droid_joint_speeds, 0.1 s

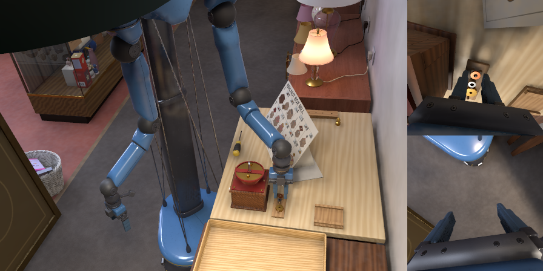R joints 78 -10 71 0 -62 0, 132 -449 702, 0 0 -100, 98 22 0, 94. L joints -6 13 70 6 -75 -38, 534 145 832, 13 -12 -98, 68 73 0, 31. Torso joints 807. Base. Camera 1445 -656 2111, -70 37 -61, 53 84 -10

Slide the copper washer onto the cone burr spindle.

[0.01, 0.00, 0.00, 0.00, 0.00, -0.01, 0.00, 0.00, -0.01, 0.02, 0.00, 0.00, 0.00, 1.00, 0.000, 0.000, 0.000, 0.00]
